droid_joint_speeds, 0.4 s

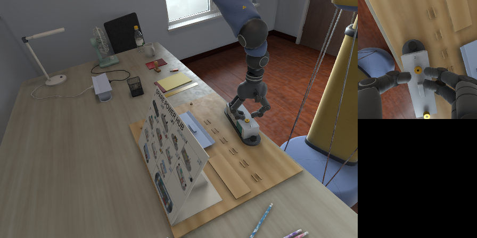R joints 87 37 -127 114 -54 -21 -156, 599 -208 97, 6 -1 -100, 75 -66 5, 26, tips 0 -25 159, 15 23 160, -15 24 160. Torso joints 902. Camera 1191 188 707, -41 -64 -65, -77 62 -13

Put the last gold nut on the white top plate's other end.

[-0.03, -0.01, 0.00, -0.03, 0.02, -0.01, -0.02, 0.83, 0.000, 0.000, 0.000, 0.000, 0.000, 0.000, 0.000, 0.000, 0.000, 0.000]
